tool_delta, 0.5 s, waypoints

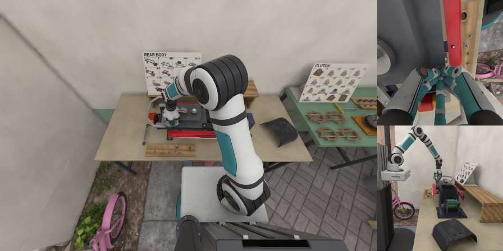R -109 710 481, -5 100 -3, -89 -6 -45, 12, tips 0 -13 146, 14 -5 147, 9 12 147, -8 11 147, -12 -4 147. Base. Head 0 57. Camera 906, 0 84 54, 100 0 0

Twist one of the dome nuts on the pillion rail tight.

R501502498500500498507t500496500i502499500m502502499r498503500l495498500 B500500500
